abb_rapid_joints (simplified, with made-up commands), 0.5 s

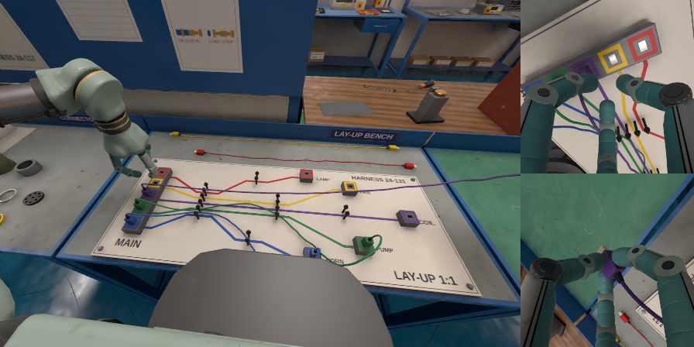R joints 145 67 -140 107 -149 131 69, 409 -561 1051, 0 -56 -83, 0 83 -56, 11, tips 0 -11 144, 15 5 145, -13 5 145. L joints 111 65 -111 113 -118 104 20, 438 364 934, 3 4 -100, 99 10 4, 24, tips 0 19 146, 17 -10 146, -18 -11 147. Torso joints 308. Base. Camera 103 8 1341, 66 7 -75, 10 -99 0
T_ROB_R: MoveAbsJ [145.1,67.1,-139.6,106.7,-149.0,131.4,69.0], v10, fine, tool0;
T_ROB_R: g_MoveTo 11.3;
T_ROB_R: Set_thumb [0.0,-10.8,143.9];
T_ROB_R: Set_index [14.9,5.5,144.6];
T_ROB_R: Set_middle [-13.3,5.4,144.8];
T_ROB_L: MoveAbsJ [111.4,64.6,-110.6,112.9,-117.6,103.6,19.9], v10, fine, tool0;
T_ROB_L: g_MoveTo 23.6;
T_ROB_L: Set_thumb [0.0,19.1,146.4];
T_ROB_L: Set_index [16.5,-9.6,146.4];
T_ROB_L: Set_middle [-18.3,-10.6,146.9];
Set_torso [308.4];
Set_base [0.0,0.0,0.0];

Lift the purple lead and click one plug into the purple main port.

T_ROB_R: MoveAbsJ [144.0,68.6,-139.7,107.1,-150.3,130.0,70.1], v30, fine, tool0;
T_ROB_R: g_MoveTo 0.0;
T_ROB_R: Set_index [-4.1,2.5,134.6];
T_ROB_R: Set_middle [5.8,3.4,134.7];
T_ROB_L: MoveAbsJ [113.5,62.3,-109.5,113.5,-119.8,107.1,27.6], v60, fine, tool0;
T_ROB_L: g_MoveTo 22.3;
T_ROB_L: Set_index [17.1,-9.6,146.7];
T_ROB_L: Set_middle [-17.1,-9.8,147.1];
